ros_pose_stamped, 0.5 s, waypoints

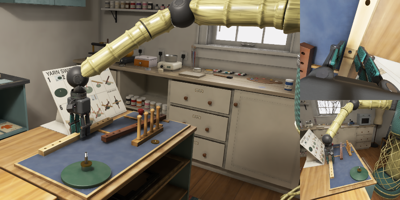R 946 -157 41, 0 -2 -100, 96 -27 0, 41. Base. Camera 376 867 525, 25 -93 -28, -96 -27 4
pose: {position: {x: 0.9459, y: -0.1567, z: 0.0415}, orientation: {x: 0.796, y: 0.605, z: -0.009, w: 0.008}}
gripper: {position: 0.0407}
base: {forward: 0.0000, left: 0.0000, turn_left: 0.000}

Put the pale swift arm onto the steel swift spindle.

pose: {position: {x: 0.9457, y: -0.1566, z: 0.0414}, orientation: {x: 0.796, y: 0.605, z: -0.009, w: 0.008}}
gripper: {position: 0.0207}
